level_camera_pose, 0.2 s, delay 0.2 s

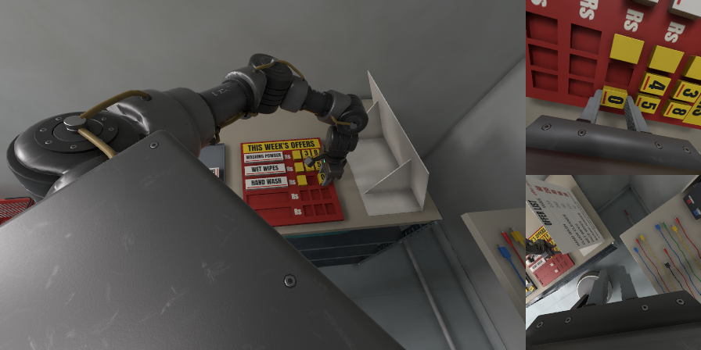R 596 249 152, 3 96 29, 96 6 -28, 20. L 220 687 424, 0 100 0, -9 0 100, 39. Base. Head 44 58. Camera 720, 0 85 53, 100 0 0
R649562288503596529596506472020 L555672356500600500491500600039 B500500500 E500500

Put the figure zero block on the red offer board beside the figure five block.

L555673356500600500492500600049 E499500
